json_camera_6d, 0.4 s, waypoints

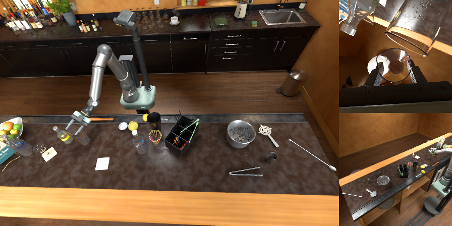R -634 115 1112, -52 82 -25, 80 57 20, 54. Base. Camera 2167, -7 -60 -80
{"arm": {"position": [-0.634, 0.115, 1.112], "rotation": [-0.305, 0.091, 0.948, 0.797, 0.569, 0.202], "gripper": 0.054}, "base": [0.000, 0.000, 0.000]}

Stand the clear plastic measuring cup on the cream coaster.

{"arm": {"position": [-0.628, 0.120, 1.100], "rotation": [-0.429, -0.058, 0.901, 0.863, 0.268, 0.428], "gripper": 0.052}, "base": [0.000, 0.000, 0.000]}
